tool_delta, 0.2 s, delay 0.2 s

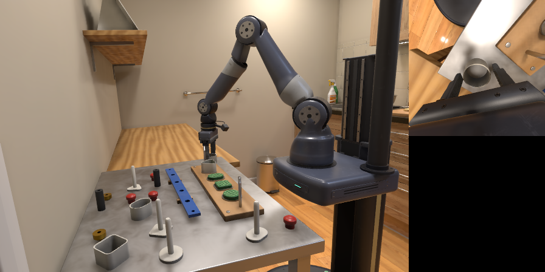R 9 314 1070, 0 100 0, -35 0 -94, 72. Base. Camera 342, -1 20 98, 100 6 0

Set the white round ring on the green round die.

R500500499500500500462 B500500500
